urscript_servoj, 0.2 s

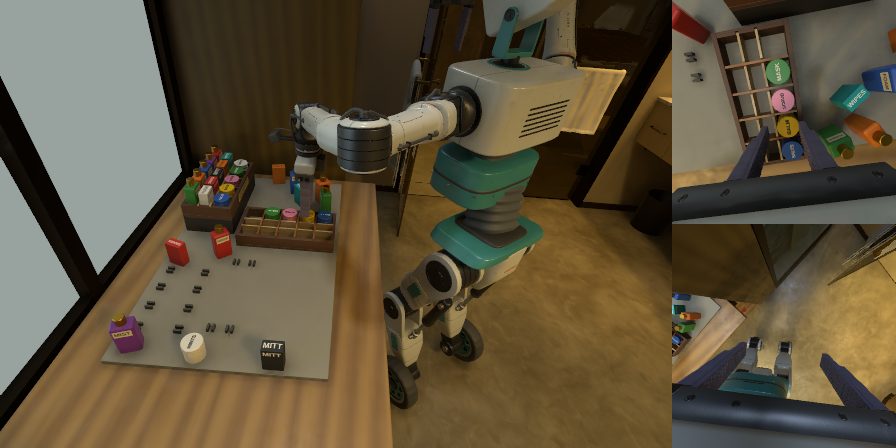R joints 152 20 -113 86 -34 99 -122, 363 -87 442, 0 0 -100, 0 -100 0, 128. L joints 72 114 -84 130 89 -77 69, 237 471 94, 1 0 -100, 79 -61 0, 51. Torso joints 356. Base. Camera -470 880 664, 64 -47 -61, -55 -83 6
servoj([2.6529, 0.3502, -1.9772, 1.5021, -0.5899, 1.7208, -2.1316]) # right
rq_move(0) # right
servoj([1.2595, 1.9912, -1.4577, 2.2634, 1.5539, -1.3513, 1.1970]) # left
rq_move(153) # left
set_torso([0.356])
set_base([0.000, 0.000, 0.0000])

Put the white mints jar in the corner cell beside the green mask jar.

servoj([2.6540, 0.3477, -1.9761, 1.4945, -0.5885, 1.7265, -2.1335]) # right
servoj([1.2831, 2.0874, -1.4490, 2.1733, 1.6289, -1.3993, 0.8378]) # left
set_torso([0.354])
set_base([0.000, 0.000, 0.0001])
